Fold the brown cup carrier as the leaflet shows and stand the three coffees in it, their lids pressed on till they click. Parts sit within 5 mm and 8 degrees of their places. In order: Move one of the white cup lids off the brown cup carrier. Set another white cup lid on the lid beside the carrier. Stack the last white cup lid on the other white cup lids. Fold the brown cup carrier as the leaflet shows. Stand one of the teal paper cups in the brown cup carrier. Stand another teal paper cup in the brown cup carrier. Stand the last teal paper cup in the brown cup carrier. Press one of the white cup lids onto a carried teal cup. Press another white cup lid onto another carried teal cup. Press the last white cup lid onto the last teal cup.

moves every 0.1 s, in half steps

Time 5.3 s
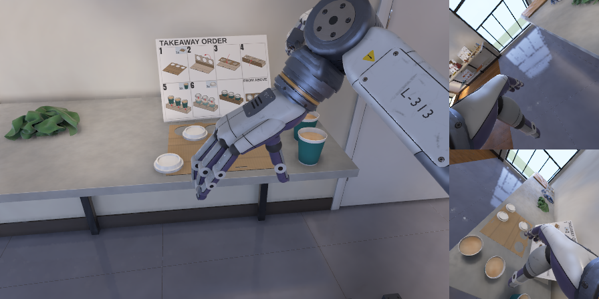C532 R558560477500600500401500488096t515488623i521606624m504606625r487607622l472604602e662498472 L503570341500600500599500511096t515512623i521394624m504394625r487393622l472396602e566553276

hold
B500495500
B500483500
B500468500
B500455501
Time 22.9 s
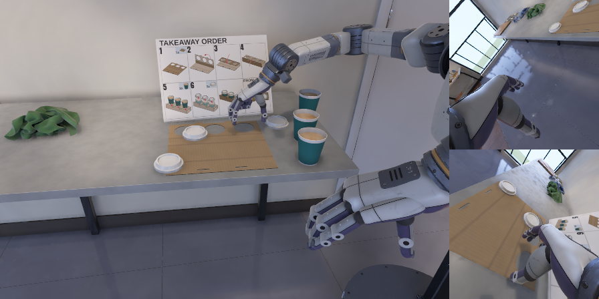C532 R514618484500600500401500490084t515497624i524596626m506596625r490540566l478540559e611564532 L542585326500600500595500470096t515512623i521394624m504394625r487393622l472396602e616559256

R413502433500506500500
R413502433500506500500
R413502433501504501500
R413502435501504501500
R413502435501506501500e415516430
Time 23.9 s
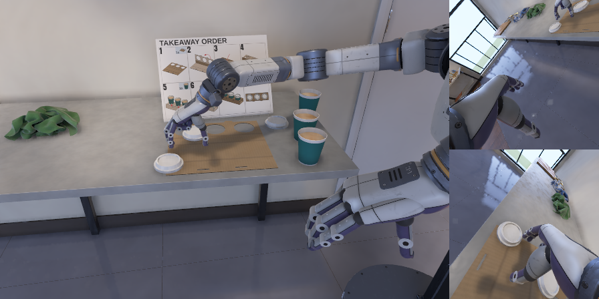C532 R468619448501600500400501499084t515497624i524596626m506596625r490540566l478540560e565575493 L542585326500600500595500470096t515512623i521394624m504394625r487393622l472396602e616559256

R425502443500506503500
R437502454
R459502471
R481500488
R496500502501502501500
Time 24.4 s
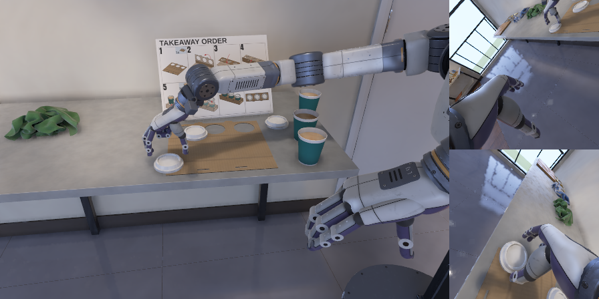C532 R456620439500600500400500502084t515497624i524596626m506596625r490540566l478540560e556573474 L542585326500600500595500470096t515512623i521394624m504394625r487393622l472396602e616559256

hold
hold
R500518500
R500532500
R500538500
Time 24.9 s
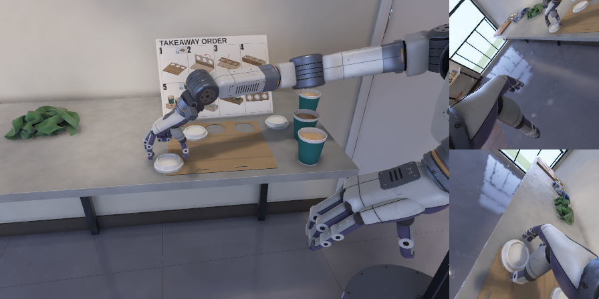C532 R456624439500600500400500502084t515497624i524596626m506596625r490540566l478540560e556574473 L542585326500600500595500470096t515512623i521394624m504394625r487393622l472396602e617559256

R499530501
R499520501
hold
R500500500
hold
Rt500507500i500495500m500494500
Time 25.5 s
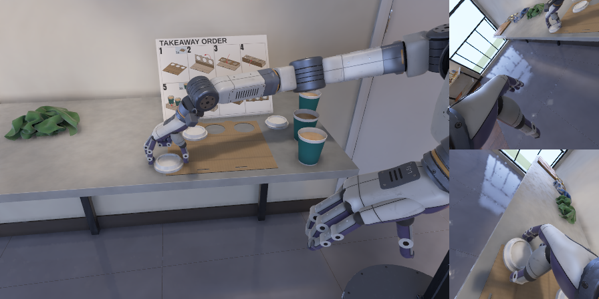C532 R456627439500600500400500502084t515497624i524596626m506596625r490540566l478540560e557576472 L542585326500600500595500470096t515512623i521394624m504394625r487393622l472396602e617559256

Rt500514500i500489500m500488500
Rt500513500i500489500m500488500
Rt500500501i500490500m500494500
Rt500505500i500502500m500498499r500500499
Rt501513500i499501500m500497499r500500497l501500498
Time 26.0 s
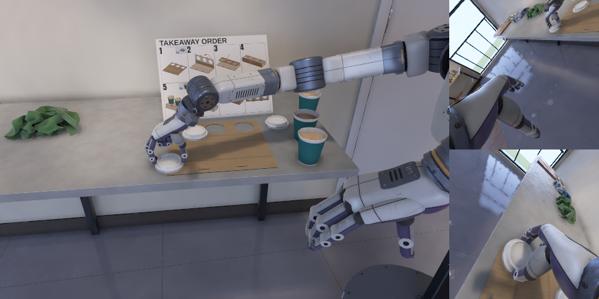C532 R456627439500600500400500502068t515504624i524587626m506588625r490540565l478540559e556576472 L542585326500600500595500470096t515512623i521394624m504394625r487393622l472396602e617559256

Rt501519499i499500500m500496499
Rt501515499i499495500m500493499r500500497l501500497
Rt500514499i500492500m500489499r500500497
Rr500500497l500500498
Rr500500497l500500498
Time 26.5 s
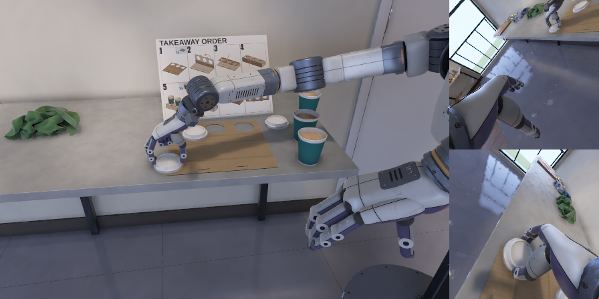C532 R456627439500600500400500502067t515507624i524587625m506590625r490540561l479540556e557576472 L542585326500600500595500470096t515512623i521394624m504394625r487393622l472396602e617559256

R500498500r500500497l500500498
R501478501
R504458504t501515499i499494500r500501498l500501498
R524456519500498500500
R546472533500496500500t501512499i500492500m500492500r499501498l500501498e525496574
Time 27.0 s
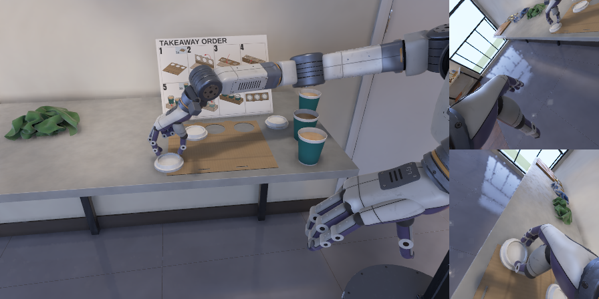C532 R459620442500600501400500501044t516521623i523581625m506579624r491541558l479541553e557574477 L542585325500600500595500470096t515512623i521394624m504394625r487393622l472396602e617559256

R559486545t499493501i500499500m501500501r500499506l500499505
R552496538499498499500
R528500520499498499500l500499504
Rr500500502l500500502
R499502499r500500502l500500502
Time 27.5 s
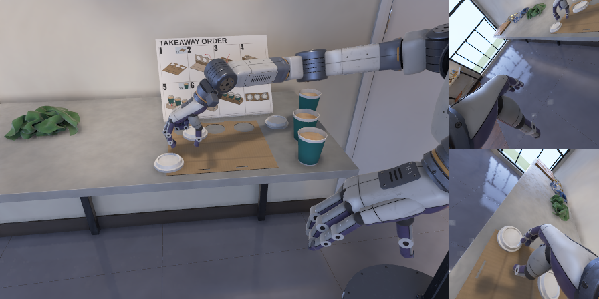C532 R468619448500600500400500500052t515514624i523580625m507580625r491540564l478539558e564575491 L542585326500600500595500470096t515512623i521394624m504394625r487393622l472396602e617559256

hold
Rr499501502
R493500496t500492500i500508500m500509500
R472502480500502500500t500484500i500516500m500517500
R451504467500504500500
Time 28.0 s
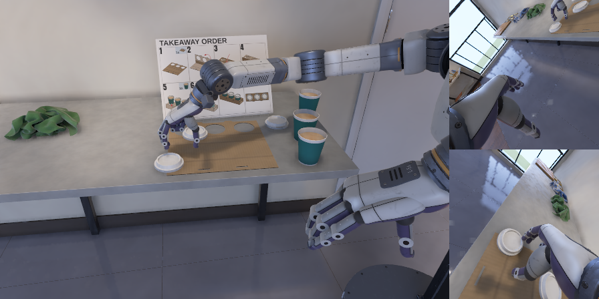C532 R464619446500600500400500501075t515502625i523592626m507592625r490540566l478539559e562575488 L542585326500600500595500470096t515512623i521394624m504394625r487393622l472396602e617559256

R444504463500506500500
R454502470
R475500483
hold
hold
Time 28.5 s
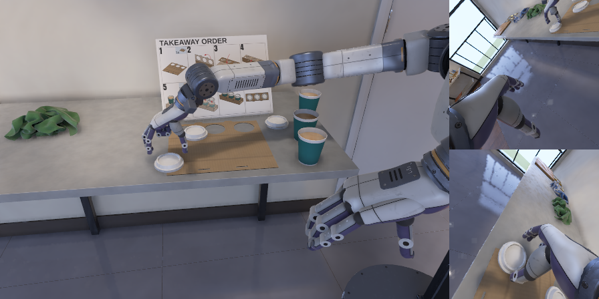C532 R456619441500600500400500503084t515497624i523596626m507597625r490540566l478539559e556572474 L542585326500600500595500470096t515512623i521394624m504394625r487393622l472396602e617559256

R500502500
hold
hold
hold
R500516500
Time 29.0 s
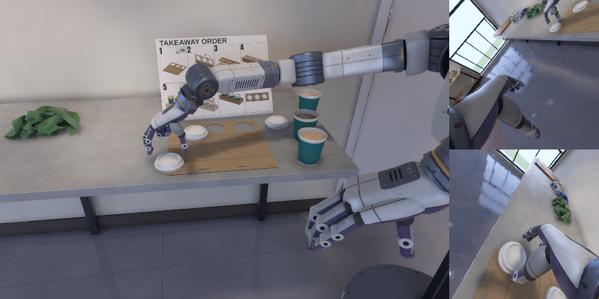C532 R456620441500600500400500503084t515497624i523596626m507597625r490540566l478539559e556573474 L542585326500600500595500470096t515512623i521394624m504394625r487393622l472396602e617559256

R499530501
R499536501
R500530500
R500520500
hold
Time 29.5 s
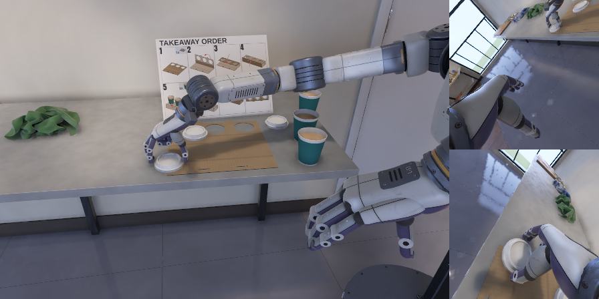C532 R456627441500600500400500503084t515497624i523596625m507597625r490540566l478539559e557576473 L542585326500600500595500470096t515512623i521394624m504394625r487393622l472396602e617559256

hold
hold
Rt500512500i500489500m500488500
hold
Rt500511500i500489500m500488500
Rt500501500i500502500m500499500
